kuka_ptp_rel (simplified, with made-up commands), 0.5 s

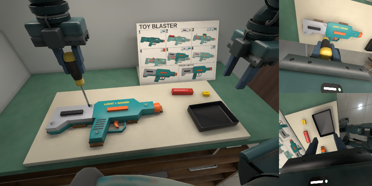R joints 109 87 -83 120 -76 112 -42, 316 -392 222, 0 -1 -100, -98 21 0, 52. L joints 110 18 -88 83 109 -100 52, 462 39 257, 0 -1 -100, -26 -97 1, 29. Torso joints 346. Base. Head -19 43. Camera 108 -27 459, 69 -24 -68, -33 -95 0

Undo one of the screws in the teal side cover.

R: PTP_REL {A1 -0.04, A2 0.05, A3 -0.03, A4 0.03, A5 -0.04, A6 -0.06, A7 -0.03}
L: PTP_REL {A1 -3.38, A2 1.33, A3 6.11, A4 6.58, A5 -2.26, A6 -3.33, A7 -52.77}
L: GRIP(0.4)
